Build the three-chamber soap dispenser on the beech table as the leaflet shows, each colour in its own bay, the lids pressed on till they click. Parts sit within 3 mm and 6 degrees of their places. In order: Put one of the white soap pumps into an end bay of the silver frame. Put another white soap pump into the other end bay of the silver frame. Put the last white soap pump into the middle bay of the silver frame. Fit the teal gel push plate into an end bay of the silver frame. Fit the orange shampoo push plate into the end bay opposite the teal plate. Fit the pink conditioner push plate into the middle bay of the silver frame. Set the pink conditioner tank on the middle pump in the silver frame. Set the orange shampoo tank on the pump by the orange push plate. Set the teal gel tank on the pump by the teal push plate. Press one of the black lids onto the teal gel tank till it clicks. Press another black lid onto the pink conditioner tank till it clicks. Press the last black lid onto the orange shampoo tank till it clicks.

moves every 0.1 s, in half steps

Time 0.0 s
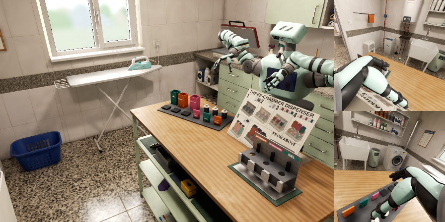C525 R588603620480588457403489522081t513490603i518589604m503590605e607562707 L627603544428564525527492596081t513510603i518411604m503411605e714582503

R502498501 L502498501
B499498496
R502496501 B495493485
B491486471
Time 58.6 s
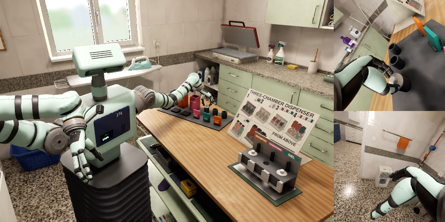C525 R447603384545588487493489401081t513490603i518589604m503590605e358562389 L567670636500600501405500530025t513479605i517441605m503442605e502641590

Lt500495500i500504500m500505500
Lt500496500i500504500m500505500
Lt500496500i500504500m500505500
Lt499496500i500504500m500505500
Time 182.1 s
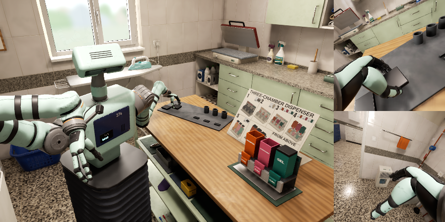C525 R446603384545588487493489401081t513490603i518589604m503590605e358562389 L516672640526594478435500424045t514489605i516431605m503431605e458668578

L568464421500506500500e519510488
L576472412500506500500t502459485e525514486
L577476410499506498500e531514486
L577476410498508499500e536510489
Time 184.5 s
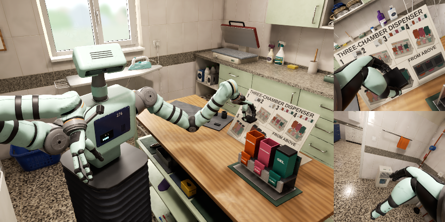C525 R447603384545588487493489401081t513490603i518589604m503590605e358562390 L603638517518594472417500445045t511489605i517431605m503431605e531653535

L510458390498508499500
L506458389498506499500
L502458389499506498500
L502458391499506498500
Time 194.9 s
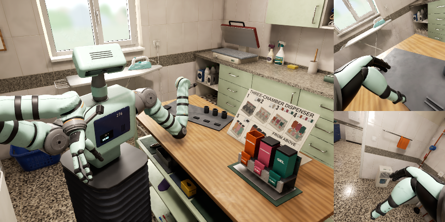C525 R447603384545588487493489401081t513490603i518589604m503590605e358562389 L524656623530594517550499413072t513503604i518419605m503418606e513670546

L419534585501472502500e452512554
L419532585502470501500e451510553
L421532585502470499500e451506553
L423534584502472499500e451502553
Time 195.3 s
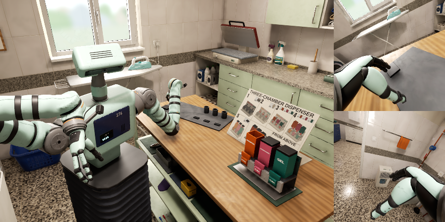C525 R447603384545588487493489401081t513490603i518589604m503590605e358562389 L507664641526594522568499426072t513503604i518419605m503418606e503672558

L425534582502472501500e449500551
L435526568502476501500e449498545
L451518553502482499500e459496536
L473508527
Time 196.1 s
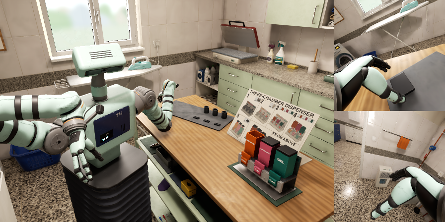C525 R447603384545588487493489401081t513490603i518589604m503590605e358562389 L494670655522594527578500438072t513503604i518419605m503418606e492671568

hold
hold
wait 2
L502520501500502500500
L506542505500504500500
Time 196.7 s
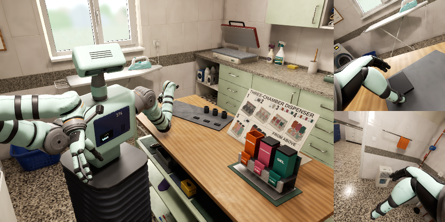C525 R447603384545588487493489401081t513490603i518589604m503590605e358562389 L495674656522594526578500437072t513503604i518419605m503418606e491672568

L506548506500504500500
L506542506500504500500
L503524503
hold
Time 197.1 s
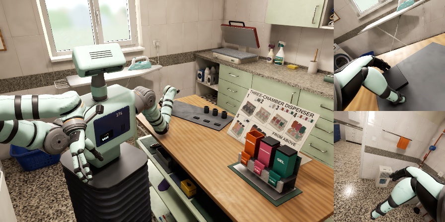C525 R447603384545588487493489401081t513490603i518589604m503590605e358562389 L496681657522594526576500435072t513503604i518419605m503418606e488674566

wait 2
Lt500495500i500504500m500504500
hold
Lt500495500i500504500m500504500
Lt500495500i500504500m500505500
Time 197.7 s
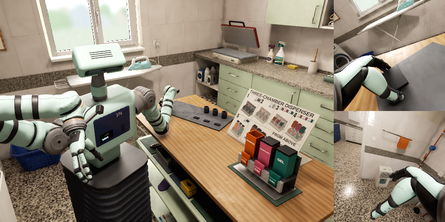C525 R447603384545588487493489401081t513490603i518589604m503590605e358562389 L496681657522594526576500435064t513498605i518422605m503421606e488674566

Lt500495500i500504500
Lt500495500i500504500m500505500
Lt500495500i500504500m500505500
Lt500499500i501500500m500500499
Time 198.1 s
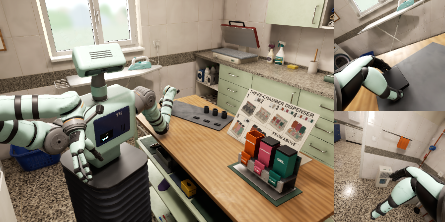C525 R447603384545588487493489401081t513490603i518589604m503590605e358562389 L496681657522594526576500435055t513494604i518427605m503427606e488674566

Lt500484499i500509500m500504499
Lt502468494i499520498m500510498
Lt503458487i499528495m501515497
Lt503460488
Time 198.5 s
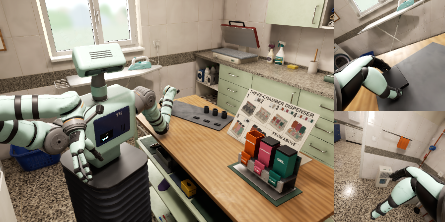C525 R447603384545588487493489401081t513490603i518589604m503590605e358562389 L496681657522594526576500435052t513491604i517427605m503426605e488674566

Lt504459487i500530494m501517497
Lm500518497
hold
hold
hold
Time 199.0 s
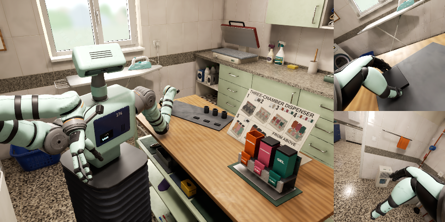C525 R447603384545588487493489401081t513490603i518589604m503590605e358562389 L496681657522594526576500435052t513491605i519428605m504427605e488674566

L500466500
L500432500e521482521
L505406496500502500500e532470530
L514392490500506500500
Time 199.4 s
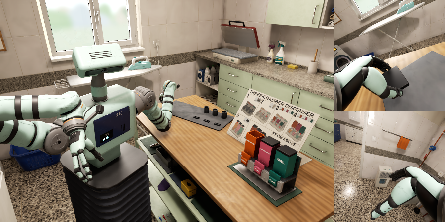C525 R447603384545588487493489401081t513490603i518589604m503590605e358562389 L496672657522594526576500435052t513491605i519428605m504427605e492670570

L541406471500514500500
L571432451501520502500
L588452438501526502500e553490469
L595468433500528500500e547494461
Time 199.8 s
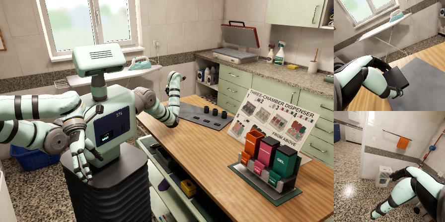C525 R447603384545588487493489401081t513490603i518589604m503590605e358562389 L510653647525594523566501425052t513491605i519428605m504427605e505665568

L596476431499530498500e547496456
L594478430498530499500e545494455
L592478426498530501500
L591478422500532500500
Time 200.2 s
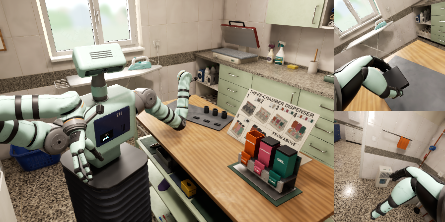C525 R447603384545588487493489401081t513490603i518589604m503590605e358562390 L532648631529594517548501412052t513491605i519428605m504427605e514663558

L588482419499534498500e536496445
L583484414498534499500e530496447
L579486411498534499500e527496444
L579486409499534498500e524496441
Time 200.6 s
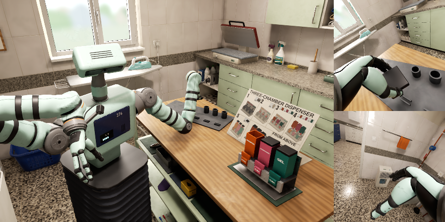C525 R447603384545588487493489401081t513490603i518589604m503590605e358562390 L550645612533594509524501403052t513491605i519428605m504427605e521663546

L576488406499534498500e522494441
L573490404498534499500e520494442
L573488404498534501500e517492445
L573488404498534501500e515488447
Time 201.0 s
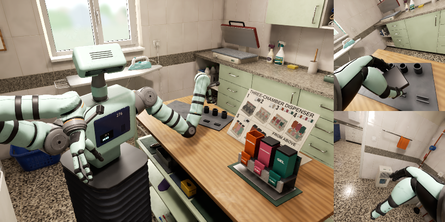C525 R447603383545588487493489401081t513490603i518589604m503590605e358562390 L567643591534594501500501400052t513491605i519428605m504427605e525661534

L571486403498534499500e513488448
L566484400498534499500e512488450
L560480396499536498500
L553478394499536498500
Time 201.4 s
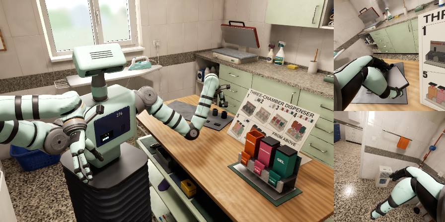C525 R447603384545588487493489401081t513490603i518589604m503590605e358562390 L582640569533594492474501403052t513491605i519428605m504427605e528658523

L548476389498534499500
L541472387498534499500e508478445
L534472385498534499500e503480449
L528476385498532501500t505458486i498529494m500516497
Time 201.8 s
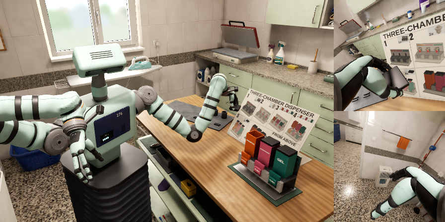C525 R447603383545588487493489401081t513490603i518589604m503590605e358562390 L591634544530594484451500413052t513491605i519428605m504427605e530653511

L521478385500532500500
L514482383499532498500
L509484380498532499500
L506484381498532501500e488488454
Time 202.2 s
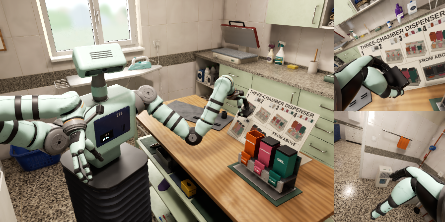C525 R447603383545588487493489401081t513490603i518589604m503590605e358562390 L595631518525594477431501427051t516491605i516427605m503428605e528650498

L506484381498532501500t501458486
L506486383498532499500
L505488386498530499500
L503492394498528501500
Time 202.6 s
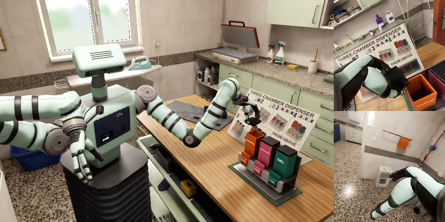C525 R447603383545588487493489401081t513490603i518589604m503590605e358562389 L596628491519594472416500446051t515491605i516427605m503427605e525646489

L502514432500518500500
L500536473500508500500t500458486e488528514
L499528496
L499508502
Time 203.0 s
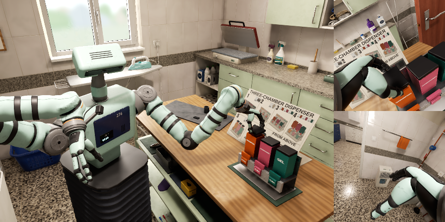C525 R447603383545588487493489401081t513490603i518589604m503590605e358562389 L597633481516594471412500453051t514491605i516428605m503427605e522649489

hold
hold
L501502502498502501500
L501506502498504501500
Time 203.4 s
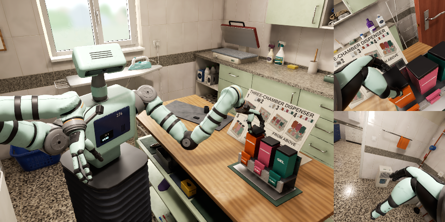C525 R447603383545588487493489401081t513490603i518589604m503590605e358562389 L597634481516594470411500454051t513491605i517428605m503427605e522649489

L501508502
L499508502
L499508502
L499508502
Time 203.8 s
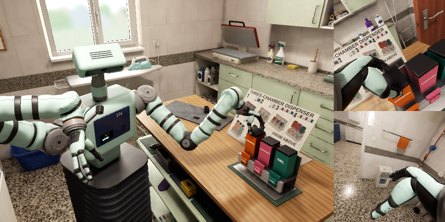C525 R447603383546588487493489401081t513490603i518589604m503590605e358562389 L597636481515594469411500455051t513491605i517428605m503427605e522651490

hold
L501508502
hold
hold
L501500502
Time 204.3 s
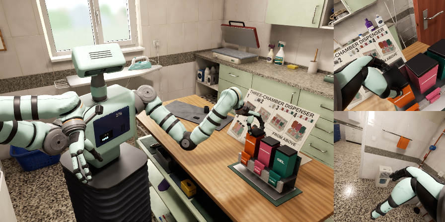C525 R446603383546588487493489401081t513490603i518589604m503590605e358562389 L597636481516594469411500455051t513491605i517427605m503427605e522651490

L500492500500500500500
L500486500
L499480502
hold
